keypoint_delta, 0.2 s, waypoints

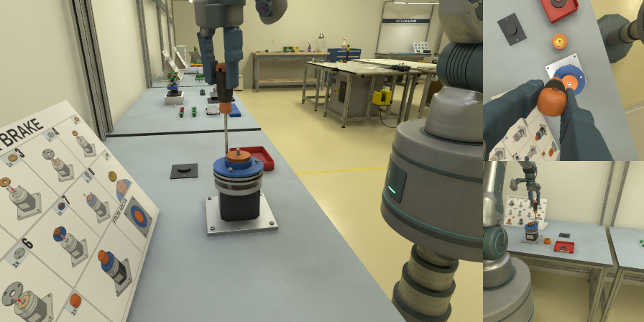R -23 80 604, 3 100 4, 85 0 -53, 31. Base. Camera 376, 0 38 92, 100 0 0

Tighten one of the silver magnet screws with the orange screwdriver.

R493502498522499503486499490 B500500500
